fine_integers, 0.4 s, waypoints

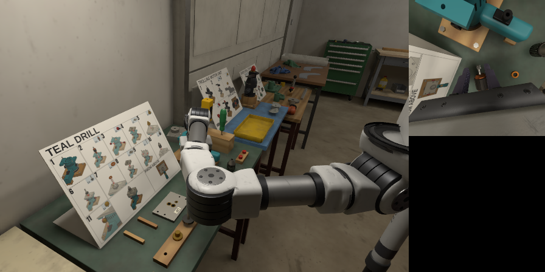R 776 -136 64, 20 -23 -95, -76 -65 0, 33. Base. Camera 379 543 593, 41 -78 -47, -87 -49 5
77599,-13568,6381,27156,-12408,4278,3328,0,0,0

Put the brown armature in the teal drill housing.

77386,-13667,2318,27067,-12520,4259,3028,0,-19,0
